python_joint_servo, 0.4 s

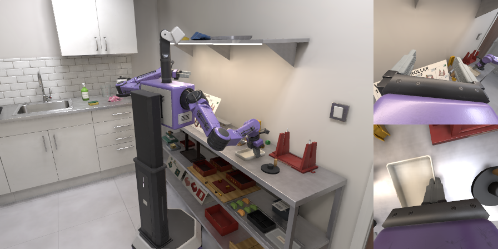R joints 131 126 34 125 27 84 3, 361 -470 23, 30 -8 -95, -27 -96 0, 2. L joints 114 104 84 131 -27 -34 139, 462 250 435, 65 -76 -7, -76 -64 -7, 94. Torso joints 819. Base. Camera -835 -1153 691, 63 70 -33, 74 -68 -2
right.servo_j([2.280, 2.204, 0.599, 2.179, 0.471, 1.468, 0.061])
right.gripper.move(0.002)
left.servo_j([1.985, 1.821, 1.458, 2.294, -0.466, -0.589, 2.430])
left.gripper.move(0.094)
torso.move(0.819)
base.move(0.000, 0.000, 0.000)

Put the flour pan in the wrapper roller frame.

right.servo_j([2.257, 2.194, 0.691, 2.221, 0.497, 1.547, 0.030])
right.gripper.move(0.000)
left.servo_j([1.984, 1.820, 1.459, 2.294, -0.467, -0.589, 2.432])
